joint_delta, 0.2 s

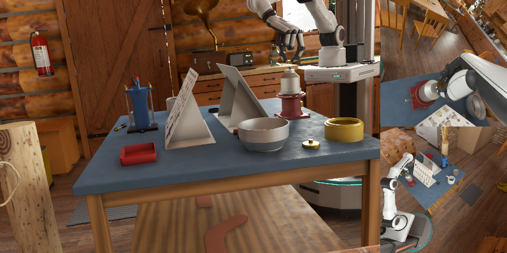R joints -6 42 60 5 102 -135, 685 189 995, 1 -1 -100, -23 97 -1, 20, tips 22 45 177, 34 85 178, 9 88 178, -15 61 79, -31 59 72. Torso joints 478. Base. Camera 1912 1161 1097, -55 -80 -23, -81 58 -11

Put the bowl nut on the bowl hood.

R500499502500500500485t502520494i498491497m499490496r500501500l501499500 B500500500
